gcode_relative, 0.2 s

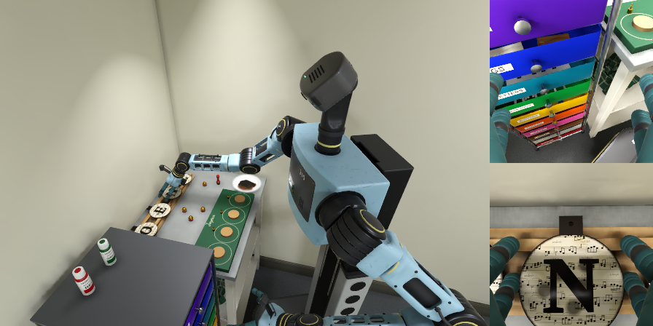R 585 -508 46, 46 -20 -87, -39 -92 1, 86, tips 19 -52 132, 19 50 132, -19 56 131, -19 -56 131. L 296 179 112, 63 -58 -52, -68 -74 -1, 112, tips 19 66 131, 19 -66 131, -19 -66 131, -19 66 131. Base. Camera 362 591 939, -12 -81 -57, -99 14 0

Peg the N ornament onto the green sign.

T1 G91 G1 X0.3 Y-0.1 Z8.9 A0.0 B0.0 C0.0 S92.3
